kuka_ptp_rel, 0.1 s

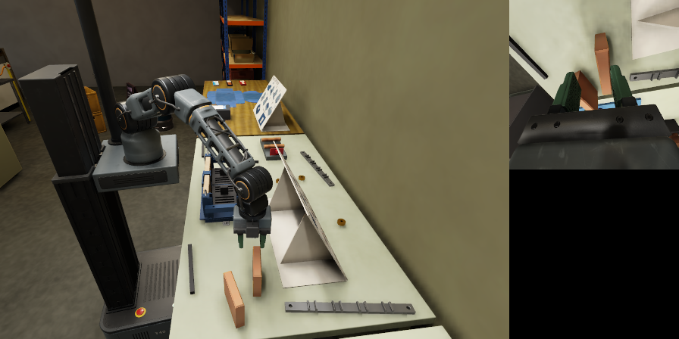R joints 58 59 64 1 59 -136, 371 -494 136, 0 3 -100, 98 -22 -1, 46. Torso joints 579. Base. Camera 238 -1019 682, 22 83 -51, 97 -24 2

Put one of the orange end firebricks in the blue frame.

PTP_REL {A1 0.07, A2 2.29, A3 -3.81, A4 -0.41, A5 1.32, A6 0.61}
